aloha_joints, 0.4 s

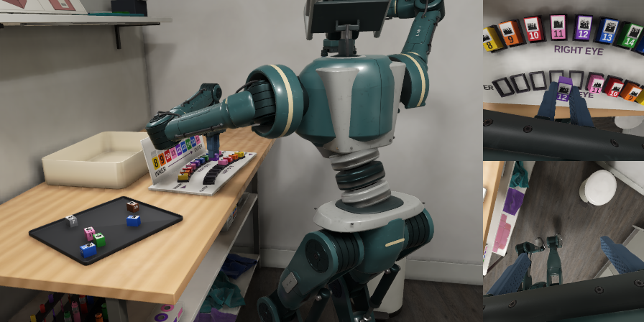R joints -21 137 33 98 -47 88 -150, 416 -296 1136, 0 0 -100, 0 -100 0, 110. L joints 66 42 -63 102 75 -104 87, 463 199 897, 0 0 -100, 55 -83 0, 19. Torso joints 355. Base. Camera -886 775 1314, 85 -43 -29, -46 -89 -4
[1.153, 0.735, -1.097, 1.778, 1.304, -1.809, 1.524, 0.18, -0.359, 2.391, 0.582, 1.716, -0.816, 1.528, -2.622, 1.00, 0.355, 0.000, 0.000, 0.000]

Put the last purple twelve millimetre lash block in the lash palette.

[1.158, 0.660, -1.123, 1.711, 1.271, -1.785, 1.697, 0.14, -0.360, 2.389, 0.581, 1.717, -0.816, 1.526, -2.622, 1.00, 0.355, 0.000, 0.000, 0.000]
